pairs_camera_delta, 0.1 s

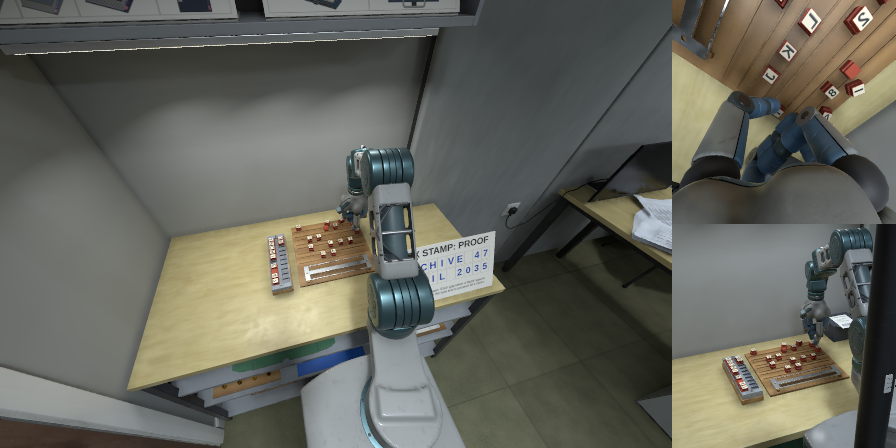R 68 -5 965, -1 71 71, -14 -70 70, 21, tips 0 -20 158, -23 0 97, 0 20 157, 15 0 128. Base. Camera 753, 0 -70 -71

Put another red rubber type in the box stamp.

position x=+18 y=+3 z=+10 rotation rx=+0.5 ry=-3.5 rz=-4.3 grip=+1 thumb thumb_x=+0 thumb_y=+0 thumb_z=+0 index index_x=-1 index_y=+0 index_z=+2 middle middle_x=+0 middle_y=+0 middle_z=+0 ring ring_x=+3 ring_y=+0 ring_z=-3 | base forward=+0 left=+0 turn_left=+0.0
